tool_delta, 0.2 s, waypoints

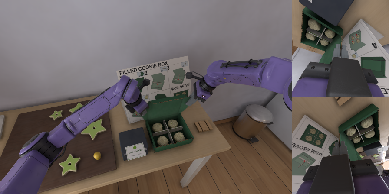R 216 515 476, -35 93 10, -19 3 -98, 6. L -14 515 416, 26 93 26, -66 -3 75, 6. Base. Head 5 45. Camera 667, 0 71 71, 100 0 0

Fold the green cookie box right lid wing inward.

R501519501520495537499 L501480501479495464499 B500500500 E501500
